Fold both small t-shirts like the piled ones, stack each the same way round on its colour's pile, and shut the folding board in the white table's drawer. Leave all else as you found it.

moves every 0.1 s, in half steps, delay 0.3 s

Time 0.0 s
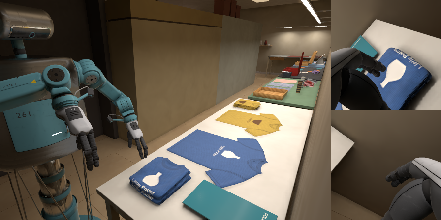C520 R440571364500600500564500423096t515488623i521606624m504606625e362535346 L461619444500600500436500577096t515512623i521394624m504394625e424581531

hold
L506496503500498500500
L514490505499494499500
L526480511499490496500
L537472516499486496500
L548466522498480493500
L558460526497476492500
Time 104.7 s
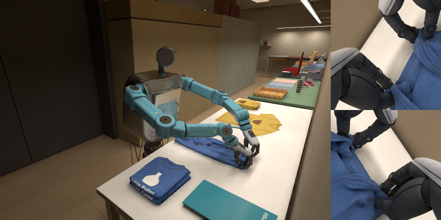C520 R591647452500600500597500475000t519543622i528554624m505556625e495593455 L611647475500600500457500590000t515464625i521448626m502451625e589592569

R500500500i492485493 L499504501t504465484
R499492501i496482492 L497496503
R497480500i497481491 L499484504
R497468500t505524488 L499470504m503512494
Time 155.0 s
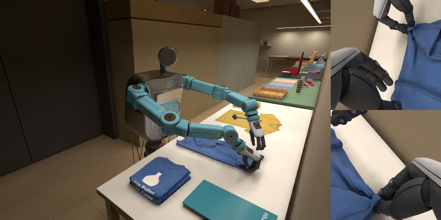C520 R597646442506600505593496464000t514540625i522551626m506545624e501592462 L619634477511599509479494598028t515475624i521432625m504432626e590582566

R501500501493500502500 L509498508492472509500
R500500500494500503500 L506500506493478507500
L504500504494484506500
L504500504496488504500
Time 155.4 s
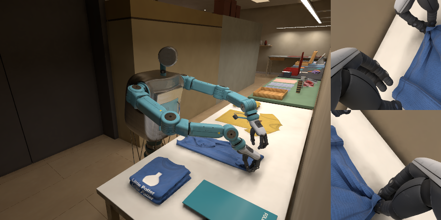C520 R597646443504600501593496463000t514540625i522551626m506545624e501592462 L620633478504600503458499591028t515475624i521432625m504432626e592583570

hold
hold
L500500500500500500500
hold
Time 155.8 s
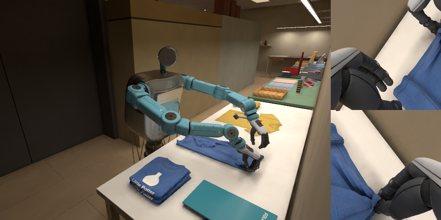C520 R597646443503600499593497463000t514540625i522551626m506545624e501591462 L621633479500600500449500586028t515475624i521432625m504432626e593583571

hold
L501504496
L504510490499500499500
L507516484
L511522483496500499500
L512528479494500497500
L514532477496500496500
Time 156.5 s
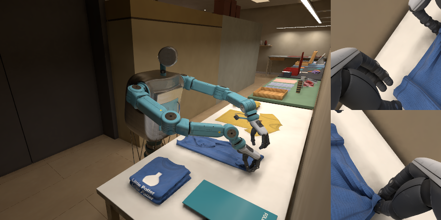C520 R597646443503600499593497463000t514540625i522551626m506545624e501591462 L621635478501600499450501586028t515475624i521432625m504432626e591584569

L508536480497500497500
L505536489
L504532496
L501524499
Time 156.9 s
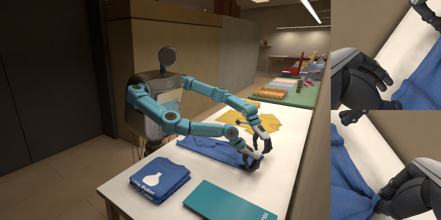C520 R597646443503600499593497463000t514540625i522551626m506545624e501591462 L624641473502600497450504586028t515475624i521432625m504432626e587587563

L499516499
L500510500
L501508501
R501502499499500501500
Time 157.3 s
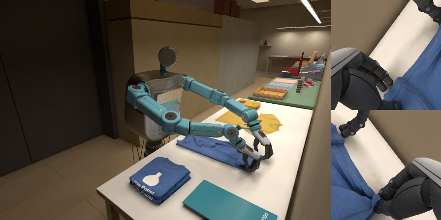C520 R597646443503600499593497463000t514540625i522551626m506545624e501591462 L625647472503600496450505586028t515475624i521432625m504432626e584589561

L500508500
hold
Lt501498500i500502500m500504499
L500508503t501496500i500504500m500506499
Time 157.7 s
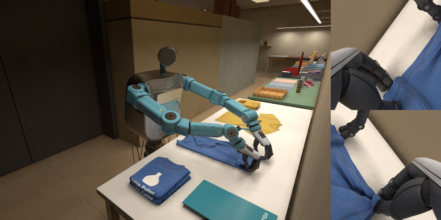C520 R597646443503600499593497463000t514540625i522551626m506545624e502591462 L625647472502600496449505586028t515475624i521432625m504432626e584589561

L499508504i500504500
L497508506t500496500i500504500m500504500
Lt500496500i500504500m500504500
L499508504t500496500i500505500m500504500
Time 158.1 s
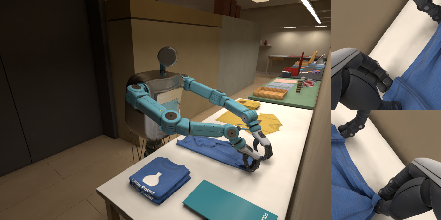C520 R597646443503600499593497463000t514540625i522551626m506545624e502591462 L624647472503600496450505586023t515474624i521434625m504436625e584590562

L499508507t501496500i500505500m500504500
L499508507t501495500i500505500m500504500
L499508507i500505500m500504500
L497508506t500496500i500505500m500504500
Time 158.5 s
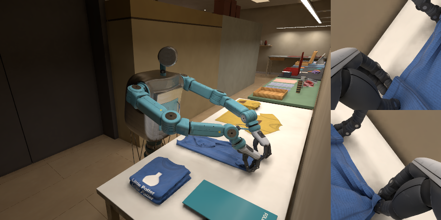C520 R597646443503600499593497463000t514540625i522551626m506545624e502591462 L624647473503600496449505586015t514470624i521439625m504441625e586590563

L499508504t500496500i500505500m500505500
L499508504t500496500i500506500m500505500
Lt500495500i500506499m500505500
Lt500495500i500507498m500506500
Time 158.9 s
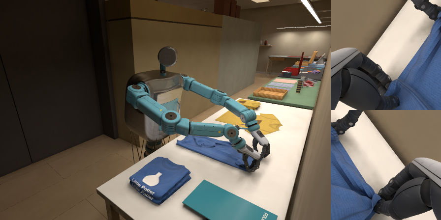C520 R597646443503600499593497463000t514540625i522551626m506545624e502591462 L623647474503600496449505586006t515466624i521445626m504445625e587590565

Lt500498499i500505498m500504499
Lt502486495i499511496m500506497
Lt503473489i497519492m500510494
Lt504465484i496524489m501512493
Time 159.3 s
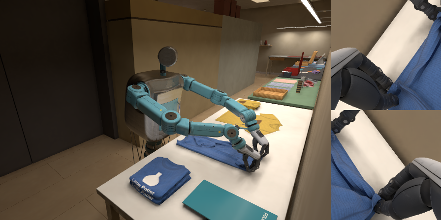C520 R597646443503600499593497463000t514540625i522551626m506545624e502591462 L623647474503600496450505586001t515465625i522448626m504448627e587590565

hold
hold
Lm499512493
hold
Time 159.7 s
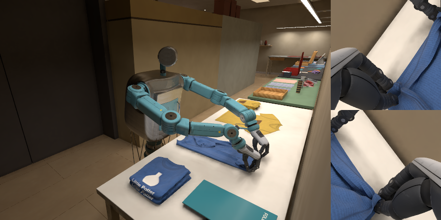C520 R597646443503600499593497463000t514540625i522551626m506545624e502591462 L623647474503600496450505586000t515464625i522452625m505450626e587590565

R500498500 L501504504
R499490501499500499500 L501496504
R499480501 L500484503
R497470503500500497500 L497472503499500499500
R494462503 L496460504
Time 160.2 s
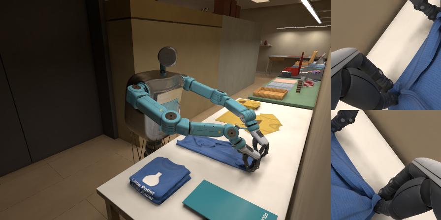C520 R597645443503600499593497463000t514540625i522551626m506545624e501591461 L623647474503600496450505586000t515464625i522452625m507449626e588590566

R493456504500500497500 L494454506
R492452506 L490448507
R489450512499500499500 L489448512499500499500
R486450514499500499500 L488450513e520476525
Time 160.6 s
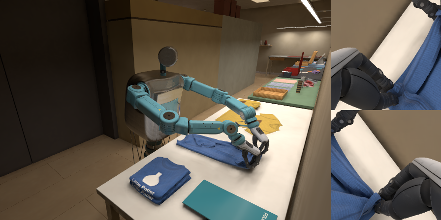C520 R596638443505600498593495464000t514540625i522551626m506545624e498589458 L623640475503600495449506586000t515464625i522452625m507449626e590587569

R483452514500500497500e478478479 L486452514497502500500e519476527
R480454514500500497500 L482454516497502500500
R479454519499498496500 L479454519496502499500
R476458522499498496500 L478456520
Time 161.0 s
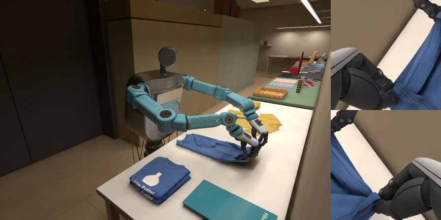C520 R594628446507600497593493464000t514540625i522551626m506545624e495585454 L620629478504600494450507586000t515464625i522452625m507449626e595583574

R475458520499500496500 L478458520497500497500
R474460522499500496500 L475460523497500497500
R472462526 L472462526496502499500
R471466527500498497500 L472464526496502499500
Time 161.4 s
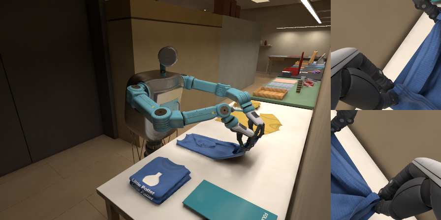C520 R589618450510599496593489464000t514540625i522551626m506545624e489582450 L616619481505599491451510586000t515464625i522452625m507449626e598580580

R471468527499498496500 L471466527496502499500
R469472526499500496500 L471470525496502499500
R472474523499500496500 L475476523496502499500e508486524
R479482519 L479482519
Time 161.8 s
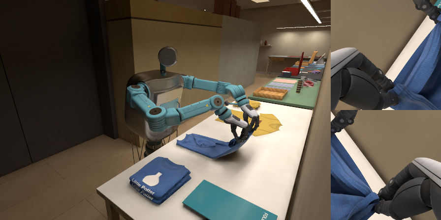C520 R583610455513599495593486465000t514540625i522551626m506545624e484580447 L610611487507599488452514586000t515464625i522452625m507449626e600578587

R483486514500500497500 L483486514499502499500
R490492510 L490492507
L497496503
hold
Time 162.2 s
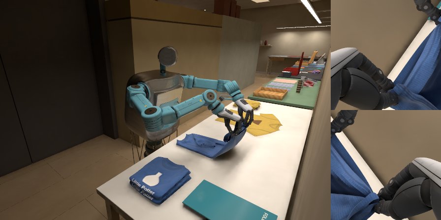C520 R578605460516599494592483465000t514540625i522551626m506545624e481579446 L605606491508599485453517587000t515464625i522452625m507449626e602576591

hold
hold
hold
B497500500
B487501500
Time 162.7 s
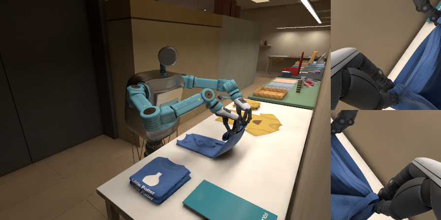C520 R577604461516598494592482465000t514540625i522551626m506545624e480579446 L604605492508598485453517587000t515464625i522452625m507449626e602576592

B473502500
B460502500
L496496504 B450502500
B444503501
B443503501
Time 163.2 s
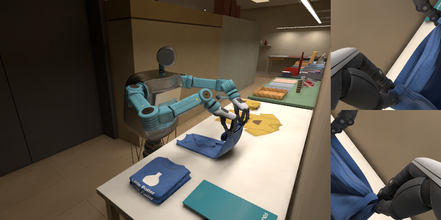C520 R572605466516599494592483465000t514540625i522551626m506545624e473579453 L599606497508599485453517587000t515464625i522452625m507449626e594576599

B447503500
B456503500
B467502500
B481501500
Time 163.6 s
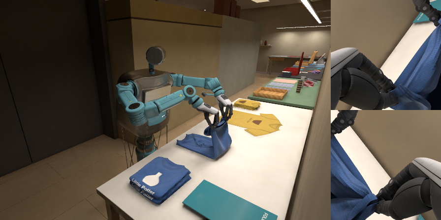C520 R553604483517598494592482465000t514540625i522551626m506545624e454579470 L580605515508598485453518587000t515464625i522452625m507449626e576576616

hold
hold
hold
hold
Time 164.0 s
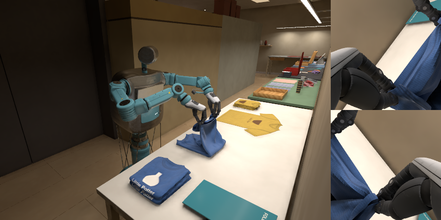C520 R543604492517598494592482465000t514540625i522551626m506545624e447579476 L570605523509598485453518587000t515464625i522452625m507449626e568576623

hold
hold
hold
hold
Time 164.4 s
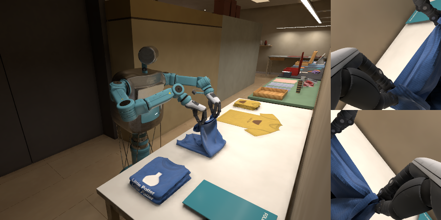C520 R544604491517598494592482465000t514540625i522551626m506545624e448579476 L571605523508598485453517587000t515463625i522452625m507449626e569576622

R494502506499500496500 L496500504496502499500
R489504509498498493500 L492504509493502496500
R482508513497498489500 L486508514490502496500
R476510519494498486500 L481510517487504493500
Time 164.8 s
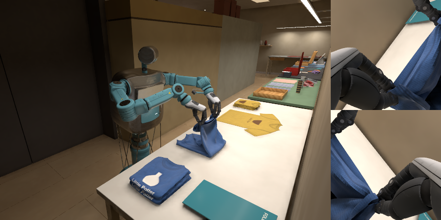C520 R544604491517598494592482465000t514540625i522551626m506545624e447580476 L571605523508598484454518587000t515463625i522452625m507449626e569576623

R471512525493498482500 L476510522483506492500
R467516526493496479500 L474512525479508490500
R465518528493496479500 L474514527479508490500
R468520527493496479500 L474518527480506489500t505466484
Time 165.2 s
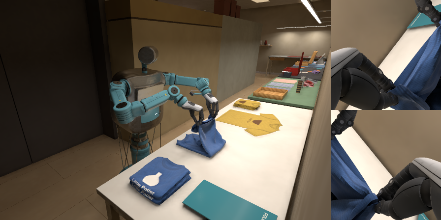C520 R540606495526596491590472467000t514540625i522551626m506545624e440584474 L568607526512596476457527586000t515463625i522452625m507449626e569580630

R471522527495496485500 L474522525487504493500i496521489
R472526523498498493500 L474524522493502499500m498513493
R478526517500500497500 L479524519496502499500
R482524516499500499500 L485522516
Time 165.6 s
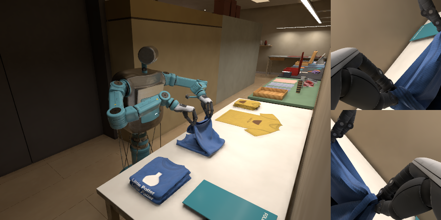C520 R534610500541590487586457472000t514540625i522550626m506545624e431591474 L562610531518590461463543583000t514463625i522452625m507449626e569587640

R488518513499500499500 L489518512
R490512507e493502499 L490512507500500500500e499502507
R494506503 L496508504e500500506
R499502501 Le500500503
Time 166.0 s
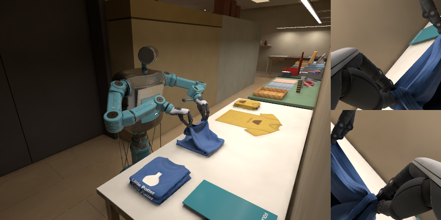C520 R529615505544589486585454473000t514540625i522550626m506545624e428595475 L558615534518589458465546582000t514463625i522452625m506449626e567591643

hold
L500500500
hold
hold
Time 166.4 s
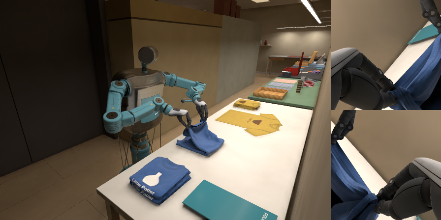C520 R528616505544589486585454473000t514540625i522550626m506545624e428594475 L557616535518589458465546582000t514463625i522452625m506449626e567591644

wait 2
R497506500500500497500 L496506501496500499500
R494512503498500493500 L493512504494500497500
R490520504497500492500 L490520507493500496500
R486526506497500489500 L489526509490498496500
R483532506497500486500 L487532510486498495500
R480538506495502485500 L486536512484498493500
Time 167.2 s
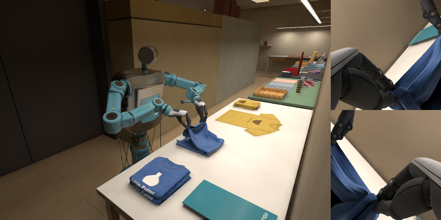C520 R527618506547587485583451473000t514540625i522550626m506545624e426597475 L556618536520587455466549580000t514463625i522452625m506449626e566594645

R480540506494502483500 L485540513484498493500
R482540507494502483500 L485540513483498492500e475542523
R483540506494502483500 L485540510483498492500e475540520
R485542505494500483500 L487542510484496493500
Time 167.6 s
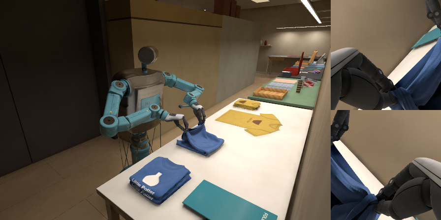C520 R524625507555582482577442474000t514540625i522550626m506545624e418605478 L554625538523582447467558574000t514463624i522452625m506449626e562603650

R486542503494500483500e473526519 L489542509486496492500
R489542503495502485500e481526520 L490542507486498492500
R492538503496502487500 L492538506487498493500
R493532504496502487500 L493532504489498495500
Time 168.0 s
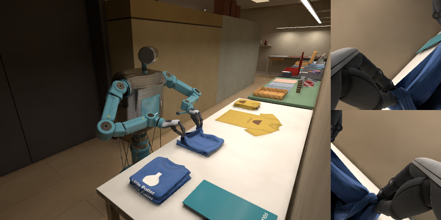C520 R521633508565573478569432477000t514540625i522550626m506545624e412611483 L551633540529573439468568566000t514463624i522452625m506449626e556612654

R494524503496502490500 L494524503490498496500
R496516501497500494500 L497516503494498497500
R497508500 L499508501
hold
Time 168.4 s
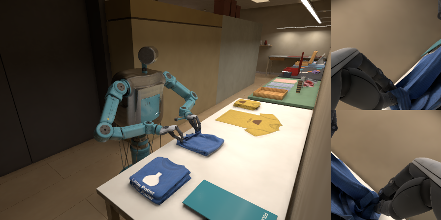C520 R519641508571566475562425478000t514540625i522550626m506545624e409617487 L549641541533566433471575559000t514463624i522452625m506449626e550619657

hold
hold
R500500500
hold
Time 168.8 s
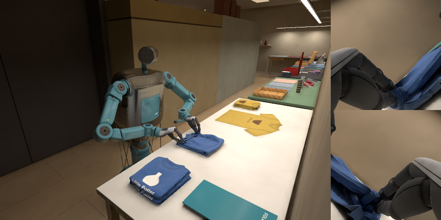C520 R519642509572564475561424479000t514540625i522550626m506545624e408617487 L549642541534565432471576558000t514463624i522452625m506449626e549620657

hold
L501500499
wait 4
Rt505533483
Rt504523489i497485493m499498498 Lt504476490i498512494m498507495
Rt502503497i499502498m499510501 Lt502495497i499495499m498494498
Rt501488500i499514500m499516502 Lt502508500i500484501m498486499
Rt501485501i498517501m499518502 Lt502512500i499482500
Rt501484501i498516500m499513501 Lt502514501i499484500m500489500
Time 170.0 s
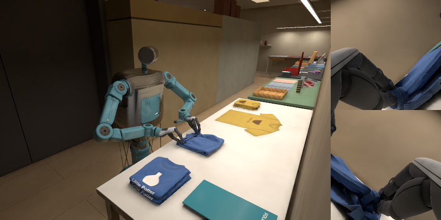C520 R519642509572565475561424479000t514540624i524551626m505546624e408617487 L549642541534565432471576558000t514462624i522452625m505449626e549620657

Rt500493500i499506499 Lt500506501i499493500m500495500
Rt500499500i499500499 Li500499500m500498500
Ri500498500
Lt500499500
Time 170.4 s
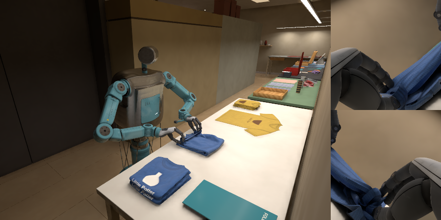C520 R519642508572564475561424479025t515527624i521568626m504565625e408617487 L549642541534565432471576558024t516473624i521433625m504434625e549620657

Li500501500
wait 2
R496500504 L496500504
R490500507 L492498509
R482498510 L488498516
R475496512 L482498522
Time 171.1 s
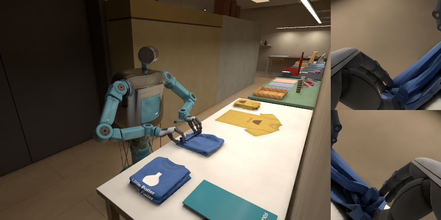C520 R519642509572564475561424479024t515527625i521566625m504566625e408617487 L549642541534565432471576558024t515473625i521434625m504433625e549620657

R471490513501500504500 L479490527504500501500
R471482513504500510500 L481480529510500504500
R482474505507502521500 L488474519520500511500
R496468496510502530500e521464470 L499470507527500515500e536460482
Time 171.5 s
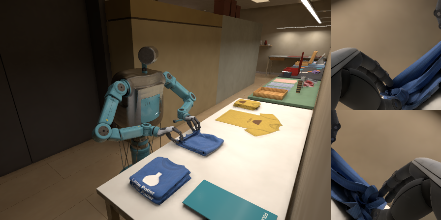C520 R514641511572565475561424479024t515527624i521566625m504566625e404616487 L546641545534565432471576558024t515473625i521434625m504433625e548619661

R506462491512500534500 L507462498531500516500
R511458488513500535500 L511456494534500516500
R517458488512498537500 L513458490534500516500
R521462487512498537500 L514464486533500518500
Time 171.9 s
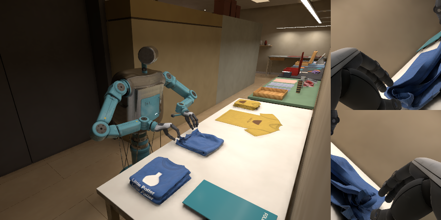C520 R511636512560577479573437474024t515527625i521566625m504566625e407609482 L544636548528577443465563569024t515473625i521434625m504433625e555611658

R524464484512498537500 L519466483533502518500
R528464483513498535500 L524464478533502518500
R534462480513498535500 L526462475533500518500
R535460478513498535500 L528460474534500516500
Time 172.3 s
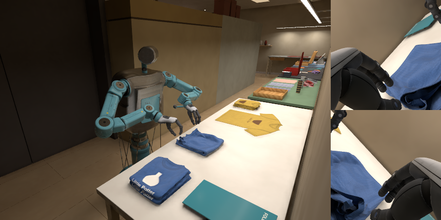C520 R514628509538592486587460470024t515527625i521566625m504566625e419600476 L547628547518592464459540582024t515473625i521434625m504433625e563601648

R536460477511498535500 L529458473534502516500e517440436
R535460478511498535500 L528458474533502518500
R532464481510498530500 L524464476529500516500
R527470484509498525500 L519470480524500512500
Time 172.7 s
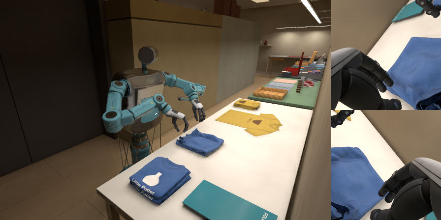C520 R520620505513599495594487469024t515527625i521566625m504566625e433590474 L552620542507599488456514589024t515473625i521434625m504433625e568589634

R518478487506500520500e538468506 L515478484519500510500
R514484491504500513500 L513484490513500507500
R507492496503500506500
hold
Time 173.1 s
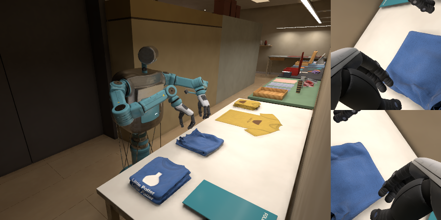C520 R526612501491600503595509470024t515527625i521566625m504566625e445582475 L557612538496600509457491590024t515473625i521434625m504433625e568581623

L499500499
R500500500
R501502499t500497500i500503500m500503500 L501502499t500503500i500497500m500498500
R508506494t500493500i500507500m500507500 L507508493t500507500i500493500m500493500
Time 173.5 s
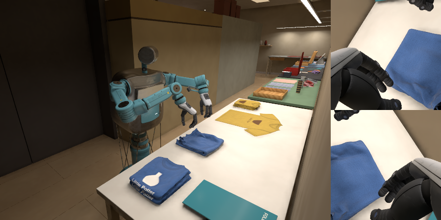C520 R527611500487599504595514470024t515527625i521566625m504566625e446581476 L558611538494599513457486589024t515473625i521434625m504433625e568580621

R518514490 L514514486m500494500
R528524485499500499500 L522522474499498499500
R536532480499502496500 L529530464496496499500
R546538472 L536538454496494499500
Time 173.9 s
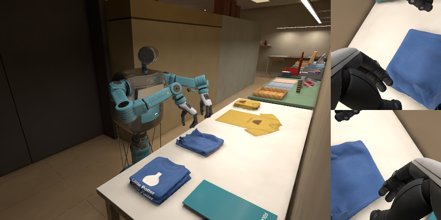C520 R528612499487599504594513470033t515523625i521571625m504570625e447581476 L559612536494599513457486589032t515477625i521429625m504429625e567581620

R553542468499502496500 L541544448496494499500
R556546468497502494500 L544548445496494496500
R556548468497502494500 L543546447496494496500
R555548469497504494500 L541548448494494497500
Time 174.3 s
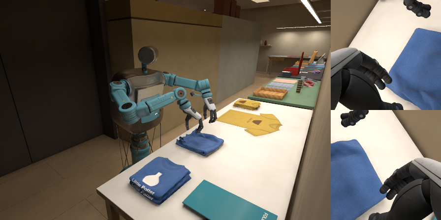C520 R537619494489599504594512469038t515521625i521573625m504573625e452585479 L565619528494599510454488588037t515479625i521427625m504427625e565584614

R552550472498504493500 L540552450494494497500e478512462
R545558479 L532558458496496496500e478514465
R534562485499500496500 L522558466496500496500e478520471
R524560492 L512560479e481524482
